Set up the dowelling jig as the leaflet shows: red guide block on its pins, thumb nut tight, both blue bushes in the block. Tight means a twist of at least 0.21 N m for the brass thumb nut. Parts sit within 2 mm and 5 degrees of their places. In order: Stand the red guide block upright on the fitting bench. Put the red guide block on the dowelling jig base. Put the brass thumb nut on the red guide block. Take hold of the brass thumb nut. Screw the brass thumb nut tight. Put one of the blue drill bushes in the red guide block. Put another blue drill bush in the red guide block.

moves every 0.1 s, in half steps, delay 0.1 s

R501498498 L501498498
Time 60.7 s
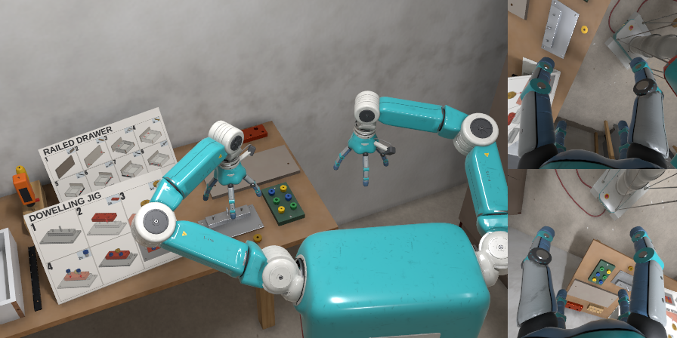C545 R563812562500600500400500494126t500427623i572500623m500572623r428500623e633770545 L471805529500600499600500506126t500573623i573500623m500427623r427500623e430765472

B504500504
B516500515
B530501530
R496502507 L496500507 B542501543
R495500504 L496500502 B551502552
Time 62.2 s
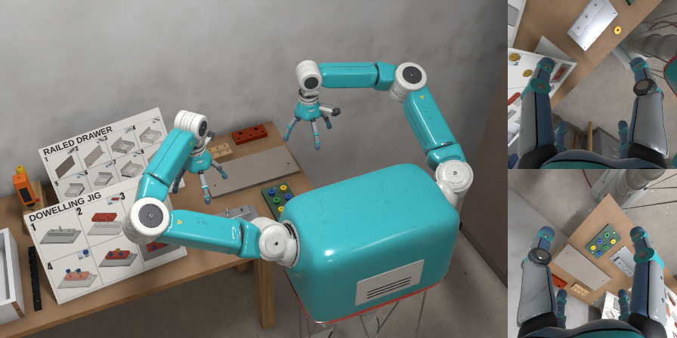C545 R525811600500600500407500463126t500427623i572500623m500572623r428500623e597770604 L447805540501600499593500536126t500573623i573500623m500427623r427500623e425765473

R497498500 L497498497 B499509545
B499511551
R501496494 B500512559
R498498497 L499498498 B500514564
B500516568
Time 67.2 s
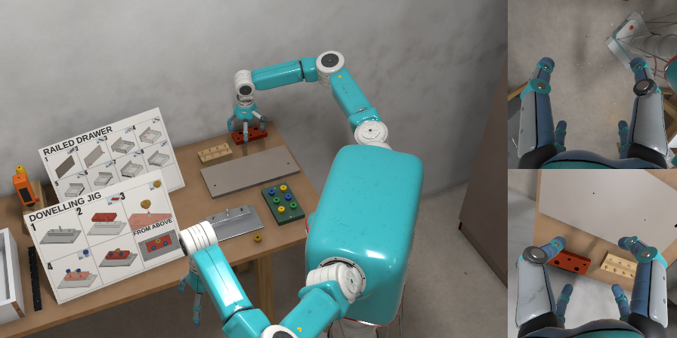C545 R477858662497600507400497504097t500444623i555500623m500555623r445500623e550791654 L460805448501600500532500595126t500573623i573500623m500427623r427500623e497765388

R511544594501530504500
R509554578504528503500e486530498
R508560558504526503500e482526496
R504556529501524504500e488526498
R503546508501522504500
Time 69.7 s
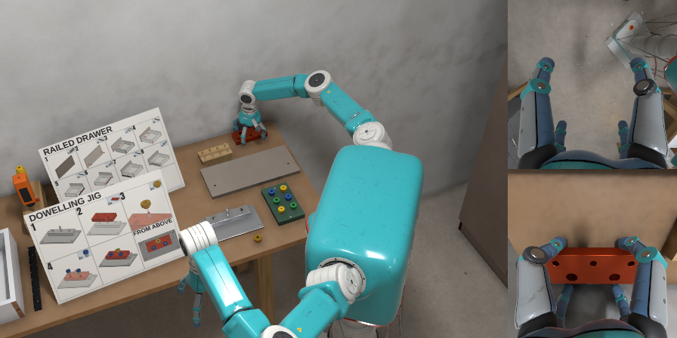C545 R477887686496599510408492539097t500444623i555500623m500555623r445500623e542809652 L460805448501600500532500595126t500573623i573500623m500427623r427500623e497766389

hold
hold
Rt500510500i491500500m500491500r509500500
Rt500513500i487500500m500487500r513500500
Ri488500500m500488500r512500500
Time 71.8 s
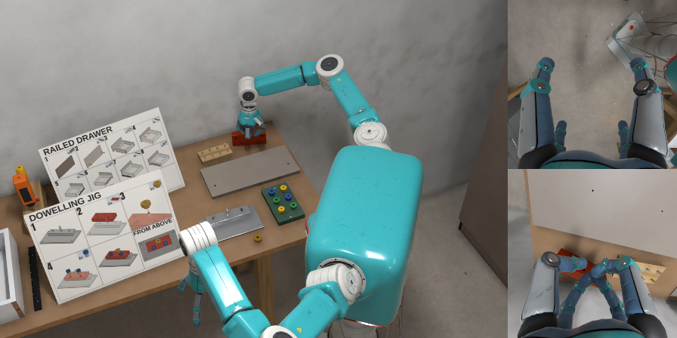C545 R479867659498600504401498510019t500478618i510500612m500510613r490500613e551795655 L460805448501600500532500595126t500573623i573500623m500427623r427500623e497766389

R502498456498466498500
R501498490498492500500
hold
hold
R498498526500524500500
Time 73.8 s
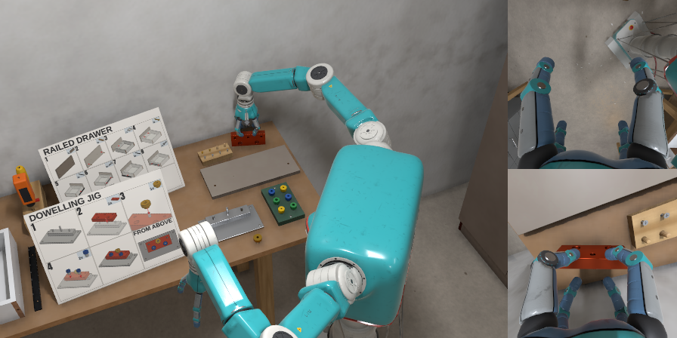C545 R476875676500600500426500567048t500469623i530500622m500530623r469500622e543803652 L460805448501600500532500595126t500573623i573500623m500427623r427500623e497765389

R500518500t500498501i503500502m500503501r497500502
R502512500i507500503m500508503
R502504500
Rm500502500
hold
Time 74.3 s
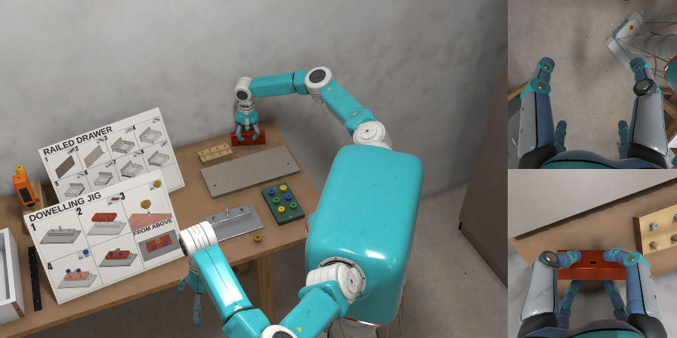C545 R476879676500600500426500567048t500470623i530500623m500531623r469500623e542805652 L460805448501600500532500595126t500573623i573500623m500427623r427500623e497765389

hold
Rt500508500i491500500m500491500r509500500
Rt500512500i488500500m500489500r513500500
Rt500512500i487500500m500489500r513500500
Rt500511500i488500500m500488500r512500500
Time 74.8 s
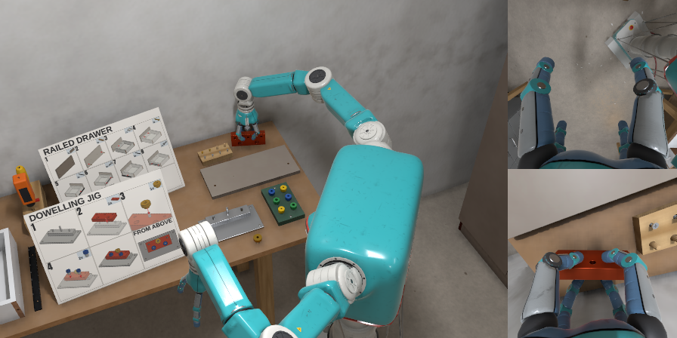C545 R476879676500600500425500567035t500476623i525500624m500525623r475500624e542805652 L460805448501600500532500595126t500573623i573500623m500427623r427500623e497765389

Rt500504498i494500497m500494498r507500497
Rt500511493i484500490m500484491r518500489
Rt500518488i474500482m500474483r527500481
Rt500519488i474500483m500474483r528500482
Rt500518490m500475485r526500484
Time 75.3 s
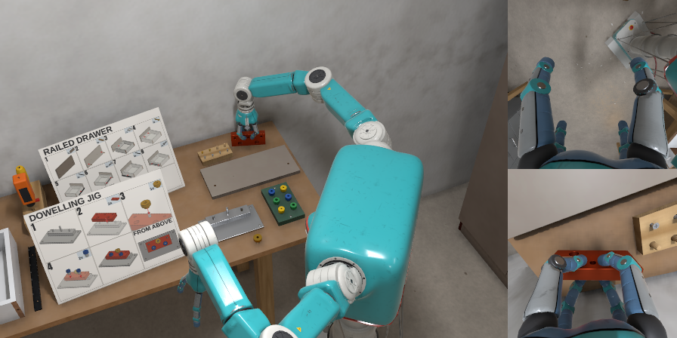C545 R476879676500600500425500567026t500481623i519500623m500520622r480500623e542805652 L460805448501600500532500595126t500573623i573500623m500427623r427500623e497765389

R502492500502500500500
R502488500508496501500i475500485
R504484503516490502500
R507486507522486503500
R509490507528482504500
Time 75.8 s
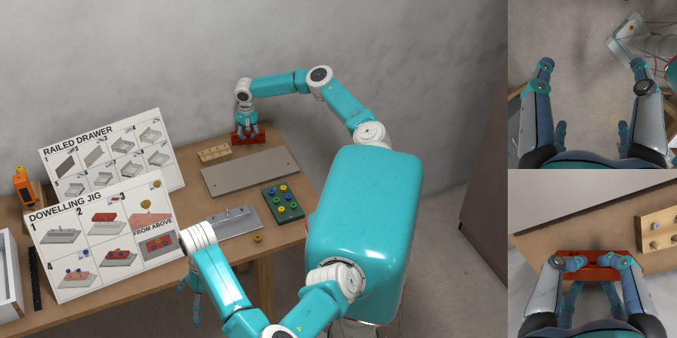C545 R477878677499600509422494563025t500481622i519500622m500520622r481500623e545803653 L460805448501600500532500595126t500573623i573500623m500427623r427500623e497765389

R511492508532480504500
R511494508531480506500
R513498510529480508500
R513502510527482508500e524484505
R513504508523486507500e520490505
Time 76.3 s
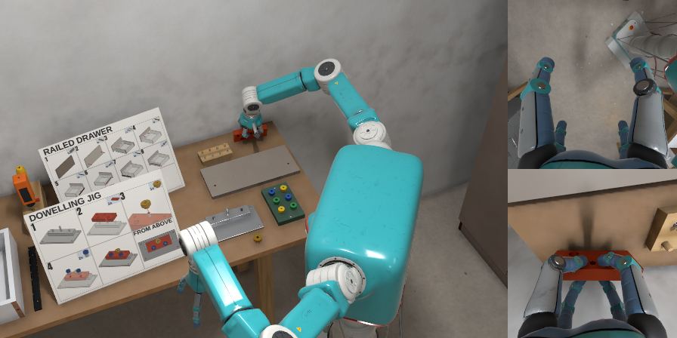C545 R479878680491594533414476545025t500481622i519500622m500520622r481500623e551799655 L460805448501600500532500595126t500573623i573500623m500427623r427500623e497765389

R508502503515490506500
R506502503510494503500
hold
hold
hold
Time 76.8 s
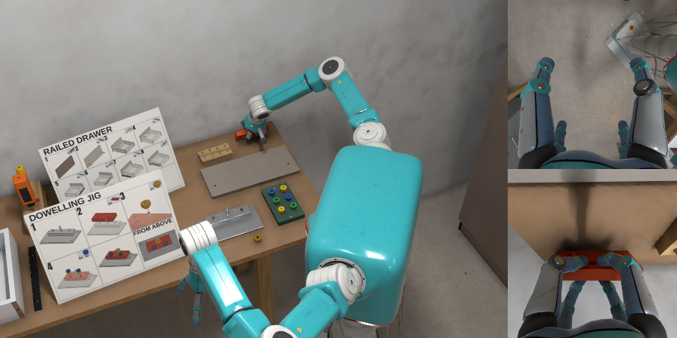C545 R480879682483588544412467534025t500481622i519500622m500520622r481500623e554799656 L460805448501600500532500595126t500573623i573500623m500427623r427500623e497766389

hold
R502496498t500513493i480500489m500480489r521500489
R502496498498500500500t500505498i493500497m500493497r507500497
Rt500499500i501500500m500501500r499500500
R500498500496500497500t500498500i502500500m500502500r498500500
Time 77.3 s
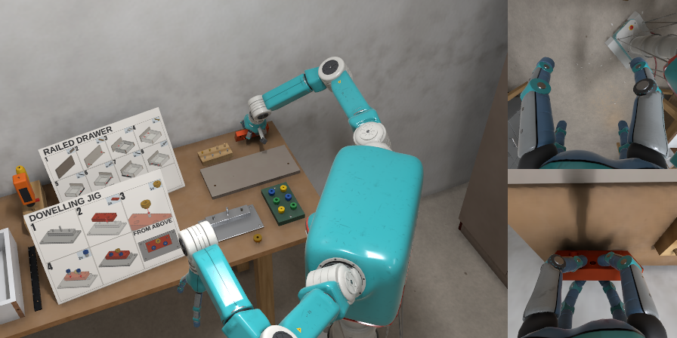C545 R480879682484589543412467534027t500480623i520500623m500521623r480500623e554799656 L460805448501600500532500595126t500573623i573500623m500427623r427500623e497766389

R500500500494500497500t500497500i503500500m500503500r497500500
R502504500492500499500t500497500i504500500m500504500r497500500
R502506500492500497500t500487500i513500500m500513500r487500500
R502504502492500497500t500478500i521500500m500520500r479500500
R500504500492500497500t500473500i526500500m500525500r474500500
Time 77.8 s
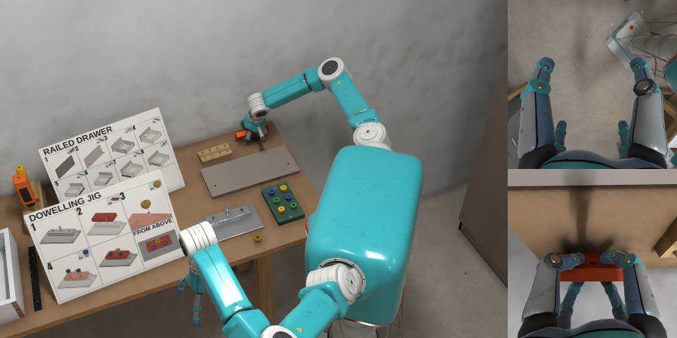C545 R480881682486591538411471536047t500470623i529500623m500530623r471500623e553800656 L460805448501600500532500595126t500573623i573500623m500427623r427500623e497766389

R502504500492500497500t500475500i530500499m500524500r476500500
R502504500490500497500t500481499i518500500
R500504502490500497500t500487498i510500499
R500506500492500497500t500494499
R502506498494500497500t500503501i499500500
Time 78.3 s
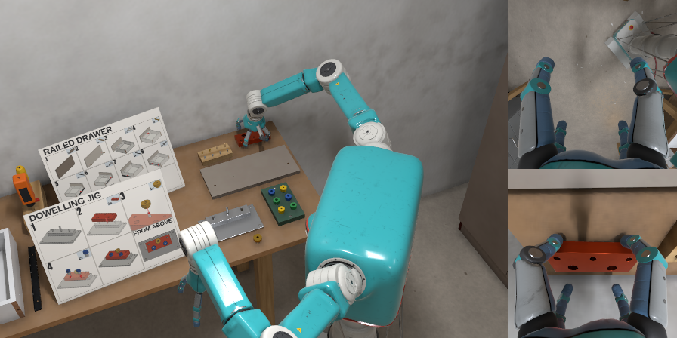C545 R480883682488594531410477538104t500438622i559500623m500556623r444500624e552801656 L460805448501600500532500595126t500573623i573500623m500427623r427500623e497766389

R502504498494500499500t500506501i498500500
R502504498t500506501
R503504496498500500500
R503502494498500498500i499500500
R503500492
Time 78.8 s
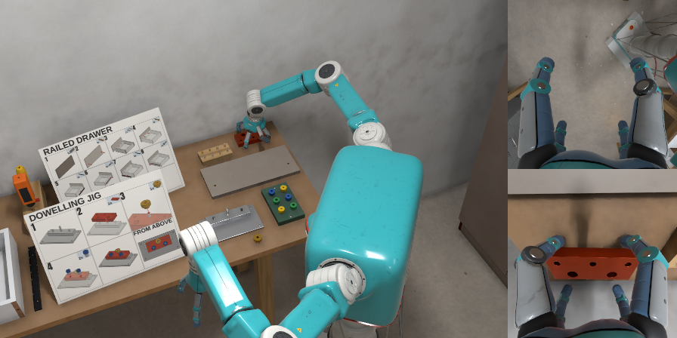C545 R480885681490596527410479539101t500442623i558500623m500557623r443500623e551802656 L460805448501600500532500595126t500573623i573500623m500427623r427500623e497766389

R503498492
R505496493
R505496491
R505498491
R505498491
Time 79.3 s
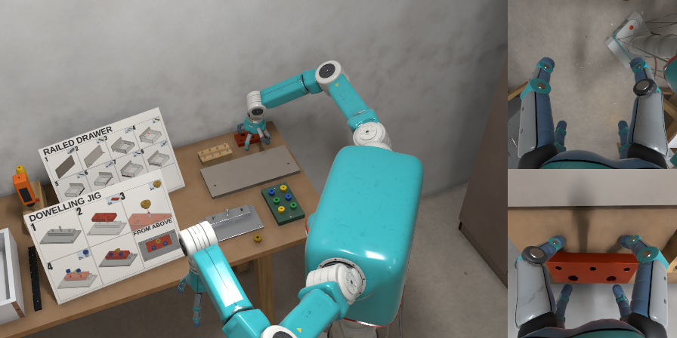C545 R481885679490596526410480539101t500443623i558500623m500557623r443500623e551802656 L460805448501600500532500595126t500573623i573500623m500427623r427500623e497766389

hold
hold
hold
R497496510
R493494519498502500500
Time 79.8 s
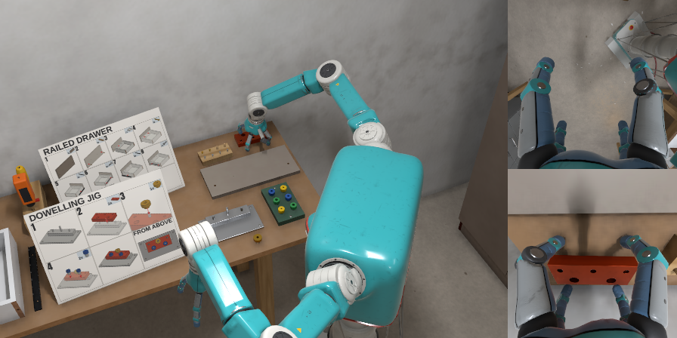C545 R482885678490596526410480539101t500443623i558500623m500557623r443500623e552802656 L460805448501600500532500595126t500573623i573500623m500427623r427500623e497766389

R493496521498504500500
R493498519494504499500
R496502514484502496500
R499508508475502491500
R499510504469500488500
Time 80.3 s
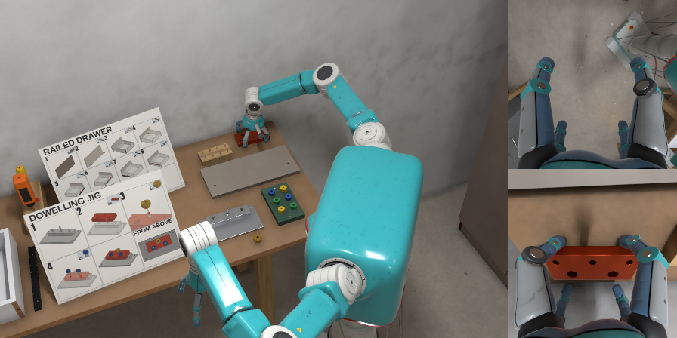C545 R480885683494598518411487543101t500443623i558500623m500557623r443500623e547806654 L460805448501600500532500595126t500573623i573500623m500427623r427500623e497766389

R500510502469500490500
R500504500480500495500
hold
hold
hold
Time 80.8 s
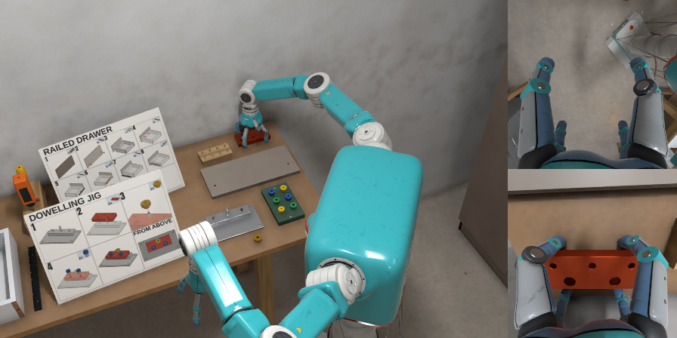C545 R480888683500600500410500544101t500443623i558500623m500557623r443500623e542811652 L460805448501600500532500595126t500573623i573500623m500427623r427500623e497766389

Rt500504500i495500500m500496500r503500500
Rt500512500i487500500m500488500r511500500
Ri487500500m500488500
Rt500508500i488500500m500488500r511500500
Rt500504500i488500500m500501500r498500500
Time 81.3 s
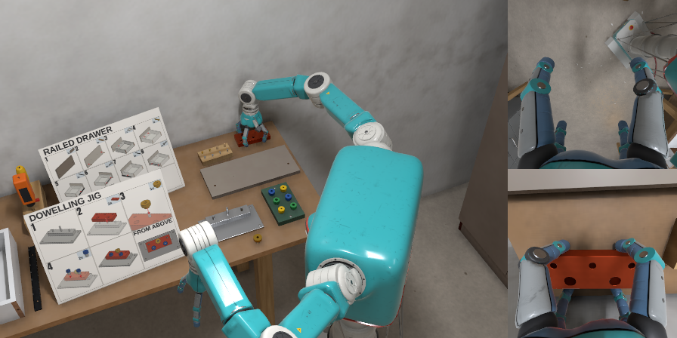C545 R480888683500600500410500544082t500453623i547500623m500548623r451500623e542810652 L460805448501600500532500595126t500573623i573500623m500427623r427500623e497766389

Rt500498500i491500499m500491499r508500499
Rt500511498i474500494m500472494r528500494
R502498500t500524494i460500485m500456485r544500485
R502494500t500528493i456500482m500455483r543500484
R502478500i456500482
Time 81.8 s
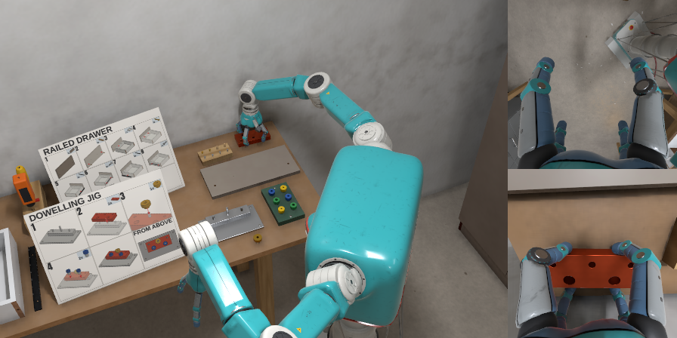C545 R480888683500600500410500544077t500455623i544500623m500545623r456500623e542811652 L460805448501600500532500595126t500573623i573500623m500427623r427500623e497766389

R500456498r541500485
R501434496e511458506
R499420490
R495422465
R491436436498496500500
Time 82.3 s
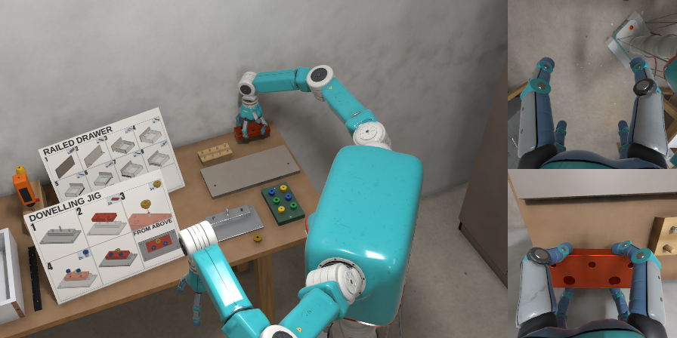C545 R480876682500600500410500544076t500455623i544500623m500545623r456500623e544803653 L460805448501600500532500595126t500573623i573500623m500427623r427500623e497766389

R487458415500480500500
R485478407500460500500
R483490403500440500500
R483494401500428500500e485490494
R483494401500420500500e481490491
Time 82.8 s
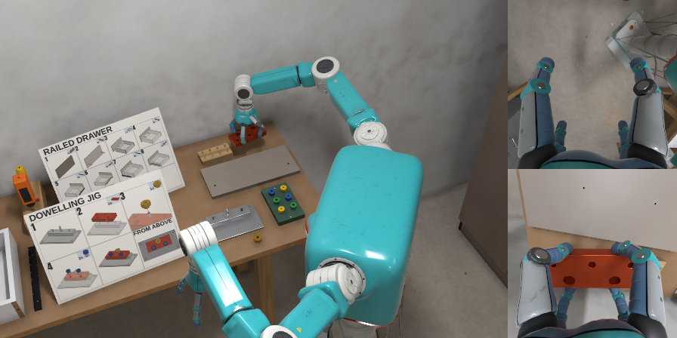C545 R475867657500600501400500510076t500455623i544500623m500545623r456500623e546796653 L460805448501600500532500595126t500573623i573500623m500427623r427500623e497766389

R483494401498414500500e471496488
R483496401498410498500
R483496403500408500500
R483494403500406500500
R483494401500404500500
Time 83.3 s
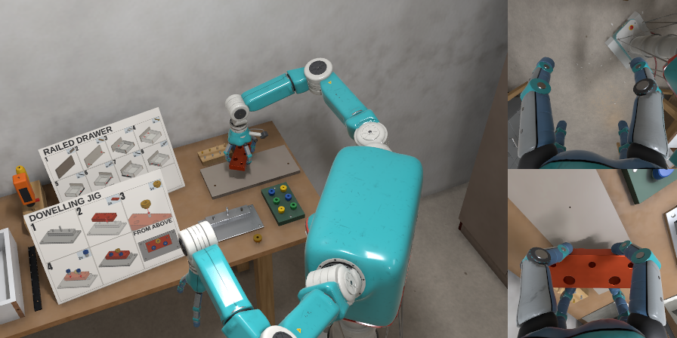C545 R470867630500600500427500432076t500455623i544500623m500545623r456500623e537796649 L460805448501600500532500595126t500573623i573500623m500427623r427500623e497766389

R483494401500404500500e453504473
R483496401500404500500e452500469
R483496401500404500500i456499482m501456483r541499485e450500465
R485496401500404500500i456499482m501456483r541499485
R485494403500408500500i456499482m501456483r541499485
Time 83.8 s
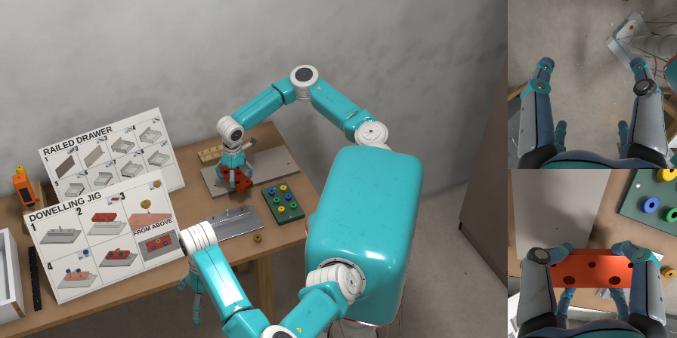C545 R466867603500600500509500400076t500455623i544500623m500545623r456500623e524797640 L460805448501600500532500595126t500573623i573500623m500427623r427500623e497766389

R485496407498412500500i456499482m502456483r541498485
R485498415498416500500i456498482m502456483r541498485
R488500428500420502500i456498482m502456483r541498485e460504456
R493504449500426502500i456498482m502456483r541498485e470504466
R496510469500436500500i456498482m502456483r541498485e481510477
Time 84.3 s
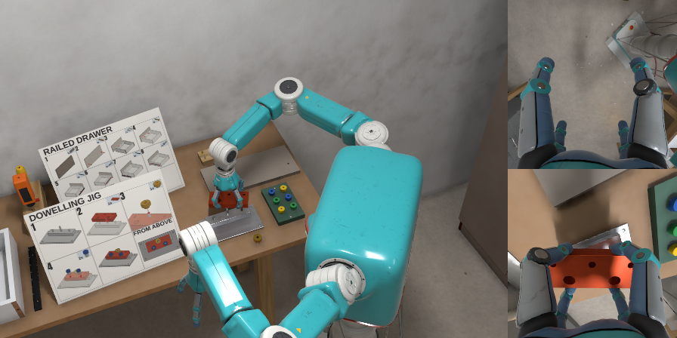C545 R462868582500600500574500433076t500455623i544500623m500545623r456500623e514800631 L460805448501600500532500595126t500573623i573500623m500427623r427500623e497766389

R500508486500462500500i456498482m502456483r541498485
R503500496500486502500i456498482m502456483r541498485
R502494500i456498482m502456483r541498485
Ri456498482m502456483r541498485
Ri456498482m502456483r541498485
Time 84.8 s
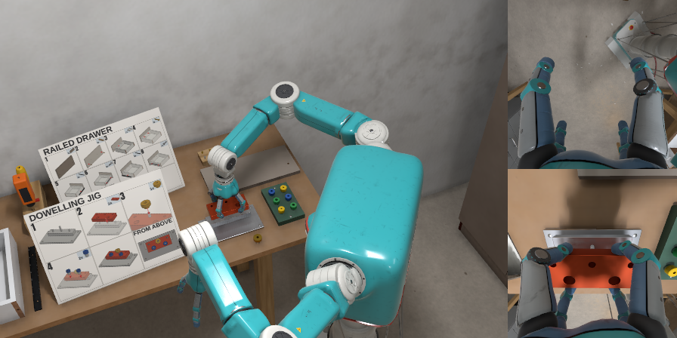C545 R461870578500600500591500459076t500455623i544500623m500545623r456500623e512801628 L460805448501600500532500595126t500573623i573500623m500427623r427500623e497766389

R503500496500500500500i456498482m502456483r541498485
R505504497i456498482m502456483r541498485
R505506497i456498482m502456483r541498485
R502506498i456498482m503456483r541498485
R502508498i456498482m503456483r541498485
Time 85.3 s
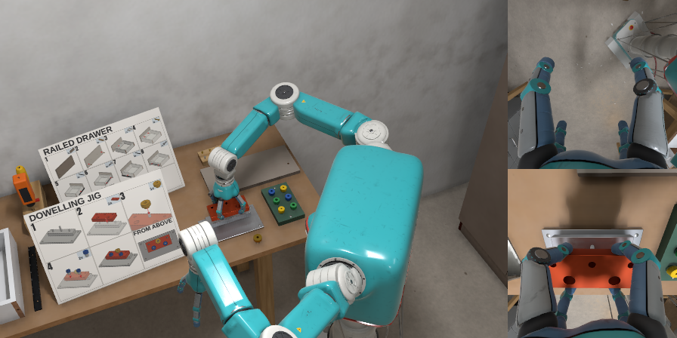C545 R461871577500600500591500459076t500455623i544500623m500545623r456500623e512802628 L460805448501600500532500595126t500573623i573500623m500427623r427500623e497766389

R502506500i456498482m503456483r541497485
R502502500i456498482m503457483r541497485
Ri456498482m503457483r541497485
Ri456497481m503457483r541497485
Ri456497481m503457483r541497485
R502496500i456497481m503457483r541497485
R502504498i456497481m503457483r541497485
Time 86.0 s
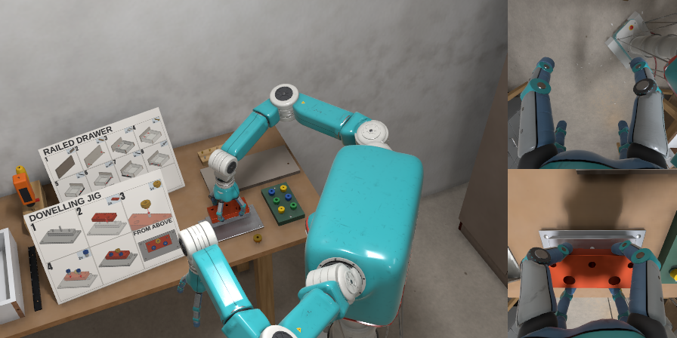C545 R461873578500600500591500459076t500455623i544500623m500545623r456500623e512803628 L460805448501600500532500595126t500573623i573500623m500427623r427500623e497766389

R502512498i456497481m503457483r541497485
R502516500i456497481m503457483r541497485
R500514500500498500500i456497481m503457483r541497485
R500514498i456497481m503457483r541497485
R502514498i456497481m503457483r541497485
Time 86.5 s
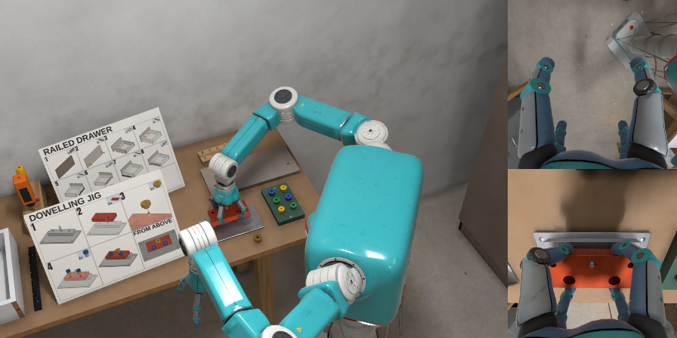C545 R461878578500600500592500460076t500455623i544500623m500545623r456500623e511806628 L460805448501600500532500595126t500573623i573500623m500427623r427500623e497766389

R502512498i456497482m503457484r541497486
R502506498i456497482m503457484r541497486
R502500498i456497482m503457484r540497486
Ri456497482m503457484r540497486
Ri456497482m503457484r540497486
Ri456497482m503457484r540497486
R502500498t500521496i465498489m502466490r532498491
R502498498t500507500i487499499m501488499r511499499
Rt500499500i501500500m500501500r499500500
R502496498t500498500i502500500m500502500r498500500
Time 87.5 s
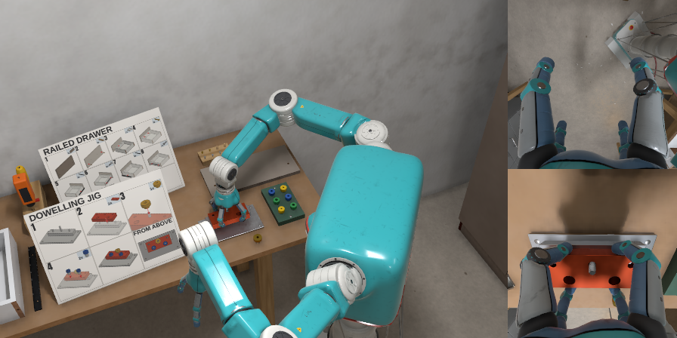C545 R461881578500600500592500460079t500454623i545500623m500546623r455500623e511808627 L460805448501600500532500595126t500573623i573500623m500427623r427500623e497766389

R502490498t500497500i502500500m500502500r497500500
R502472498t500497500i503500500m500503500r497500500
R505452497t500493500i508500500m500508500r492500500
R514438488t500493500i508500500m500507500e503460505
R530436476t500496500i505500500m500504500r495500500
R552452459t500499500i501500500
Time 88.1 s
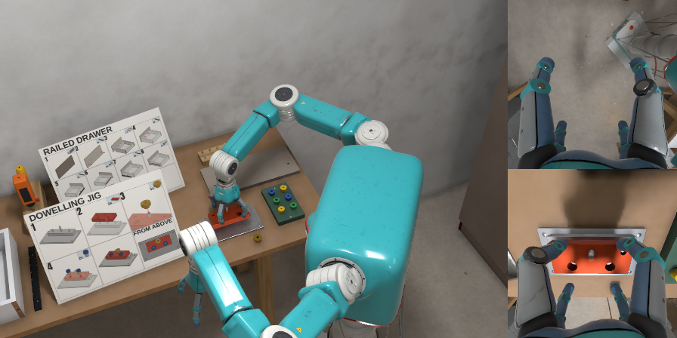C545 R463870576499600500592500460096t500445623i555500623m500554623r446500623e512800628 L460805448501600500532500595126t500573623i573500623m500427623r427500623e497766389

R571476441t500501500
R577496436
R573512437
R557534451
R536554471e486526482
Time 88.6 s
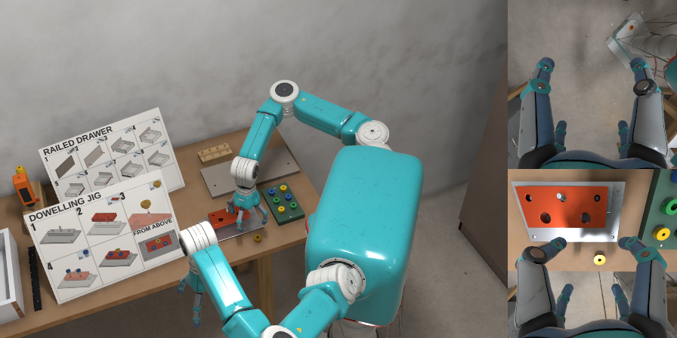C545 R482868560499600500592501460095t500445623i555500623m500554623r446500623e510800625 L460805448501600500532500595126t500573623i573500623m500427623r427500623e497766389

R518556486e491528489
R505546497
R500524500
R502506500
hold
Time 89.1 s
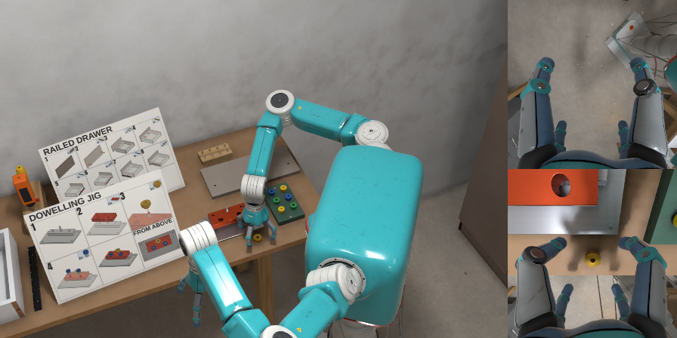C545 R485880558500600500592500460095t500445623i555500623m500554623r446500623e508806623 L460805448501600500532500595126t500573623i573500623m500427623r427500623e497766389

hold
R500500500t500504500i496500500m500495500r504500500
R500502500t500512500i488500500m500488500r512500500
R502506498i488500500m500488500r512500500
R502510498t500508500i488500500m500488500r512500500
R502514498t500504500i488500500m500488500r512500500
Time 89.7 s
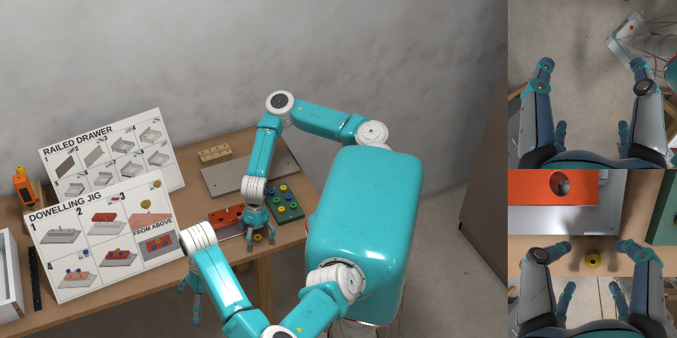C545 R485881558500600500592500460074t500456623i544500623m500544623r456500623e508807623 L460805448501600500532500595126t500573623i573500623m500427623r427500623e497766389

R502516500t500503500i488500500m500489500r511500500
R502514500t500511500i495500500m500495500r505500500
R502514500i495500500m500496500r505500500
R500512500t500508498i488500497m500488497r512500497
R500508500t500503500i497500500m500498500r502500500
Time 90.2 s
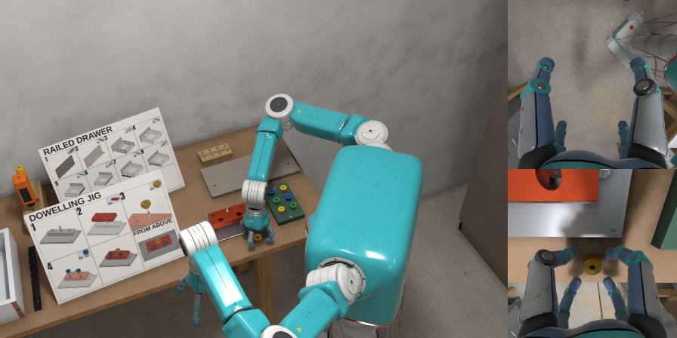C545 R485886557500600500592500460052t500467623i533500623m500532623r468500623e508810623 L460805448501600500532500595126t500573623i573500623m500427623r427500623e497766389

Ri501500500
Ri504500501r496500501
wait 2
Rt500505500i495500500m500495500r505500500
Rr505500500
Rt500505500m500495500r505500500
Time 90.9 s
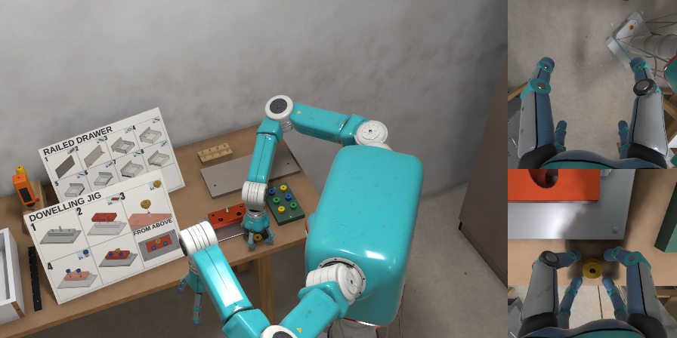C545 R485887557500600500592500460044t500472623i529500623m500529623r471500623e508810623 L460805448501600500532500595126t500573623i573500623m500427623r427500623e497766389

Rt500505500i495500500m500495500r505500500
Rt500505500i495500500m500495500r505500500
Rt500505500m500495500r505500500
Rt500505500i495500500m500495500r505500500
Rt500505500i495500500m500495500r505500500
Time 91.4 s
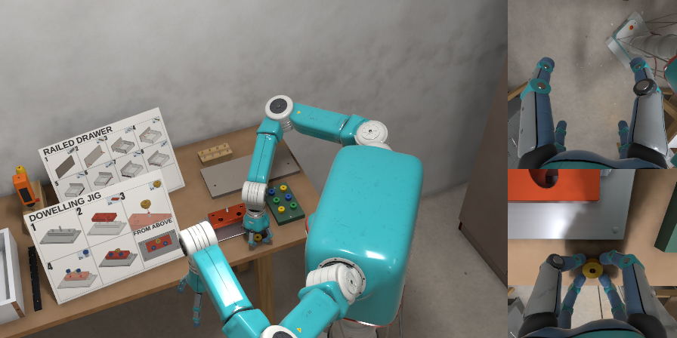C545 R485887557500600500592500460029t500479623i522500623m500522623r478500623e508810623 L460805448501600500532500595126t500573623i573500623m500427623r427500623e497766389

Rt500506500i495500500m500495500r505500500
Rt500500499i499500500m500499500r505500500
Rt500503499i498500499m500497499r502500499
Rt500507497i491500496m500490496r508500496
Rt500511495i485500493m500485493r513500493
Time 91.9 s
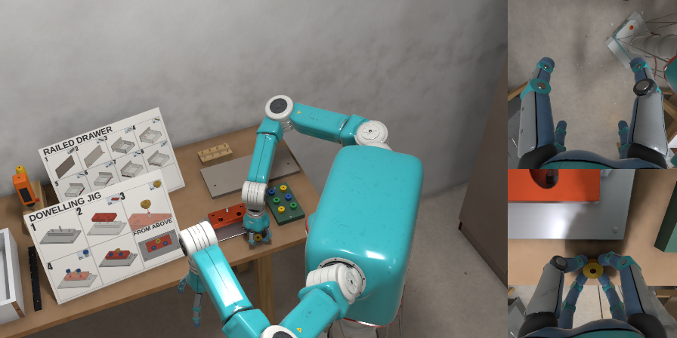C545 R485887557500600500592500460025t500482624i520500623m500520624r482500624e508810623 L460805448501600500532500595126t500573623i573500623m500427623r427500623e497766389

Ri487500495m500486494r511500495
R502486500t500509496i488500495m500487494
R502468500500498500500
R498446502500488500500
R495426503500474500500
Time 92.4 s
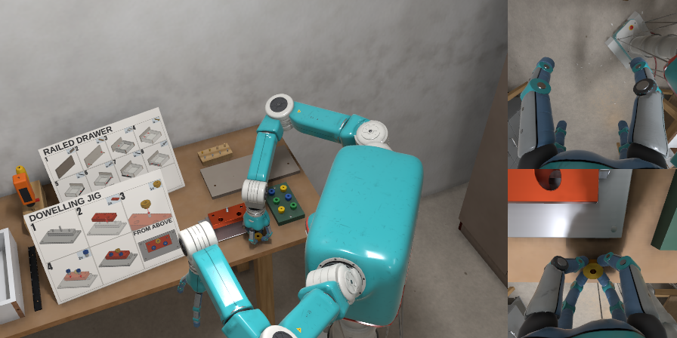C545 R485882558500600500592500461022t500483623i519500623m500519623r483500623e508806624 L460805448501600500532500595126t500573623i573500623m500427623r427500623e497766389

R482422516500460500500
R458436541500454500500
R437458560500450500500
R428478569500448500500
R430492565502448500500
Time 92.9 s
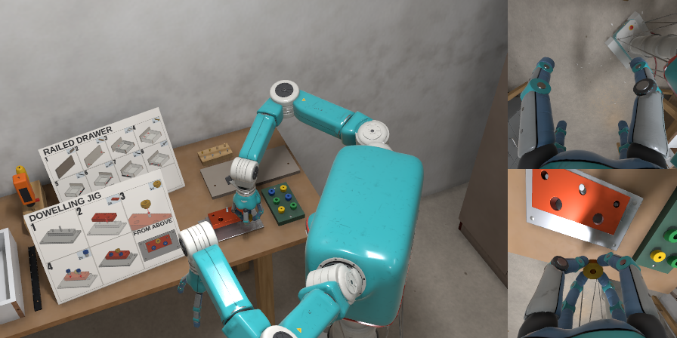C545 R476867566500600500600500496022t500483623i519500623m500519623r483500623e512798628 L460805448501600500532500595126t500573623i573500623m500427623r427500623e497766389

R437498560502448500500t500510495i486500493m500485493r513500494
R451504548500450500500t500512494i484500492m500483491r515500492
R467512532500456500500m500482491e500506500
R484512516500468502500i484500492
R495504505500484502500t500510495i486500493m500485493r512500494
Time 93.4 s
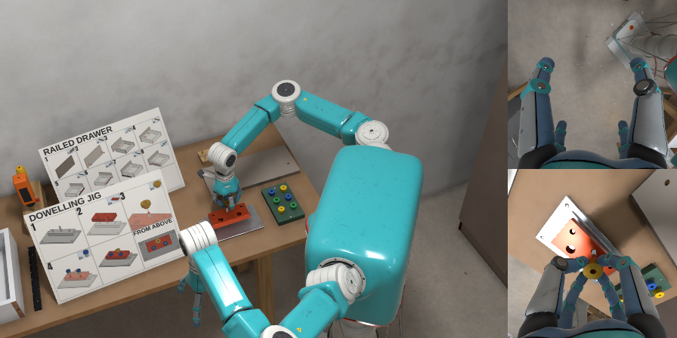C545 R461869580500600500590500543022t500483623i518500623m500518623r483500622e513800629 L460805448501600500532500595126t500573623i573500623m500427623r427500623e497766389

Rt500508496i489500495m500488494r510500496
hold
hold
R501500496502494500500
R499506496502488500500
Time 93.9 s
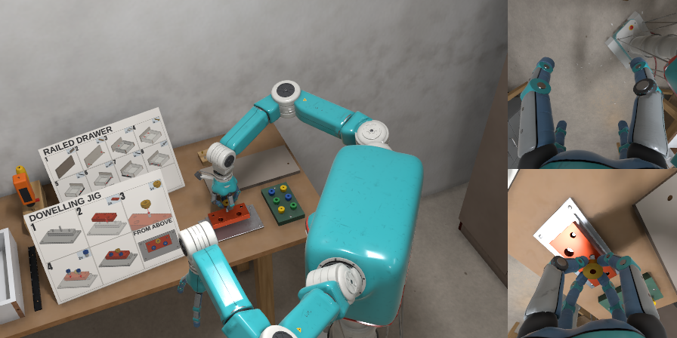C545 R460870581500600500588500547022t500483623i519500623m500519623r483500623e512801629 L460805448501600500532500595126t500573623i573500623m500427623r427500623e497766389

R498508498
R500508498
R502508498
R502510498
Rt500510496i487500494m501486494r512500494
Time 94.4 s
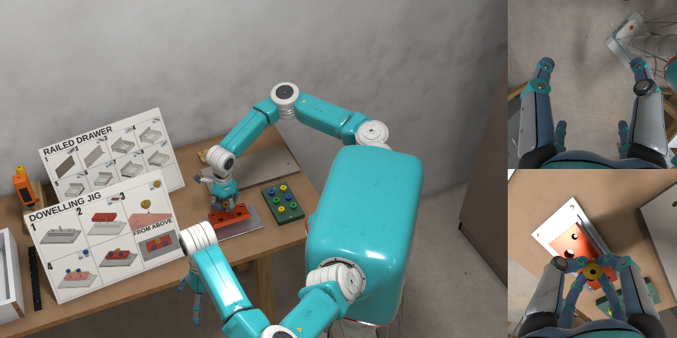C545 R460872580500600501586500552022t500483623i519500623m500519623r483500623e512803628 L460805448501600500532500595126t500573623i573500623m500427623r427500623e497766389

hold
R502496498i486500494m501485494r513500494
Rt500510495m501485493
Rt500512494i483500492m501482492r515500493
R502498498
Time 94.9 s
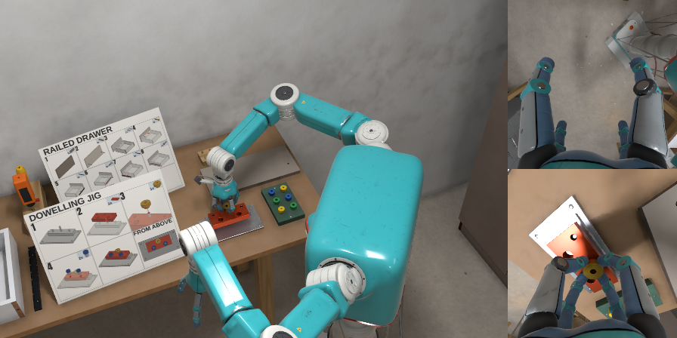C545 R460873580500600501586500552022t500483623i519500623m500519623r483500623e512803628 L460805448501600500532500595126t500573623i573500623m500427623r427500623e497766389

R502502498m501482491
R502504498m501483491
R500506498500504500500
R500502498498526500500
R500502498498554500500
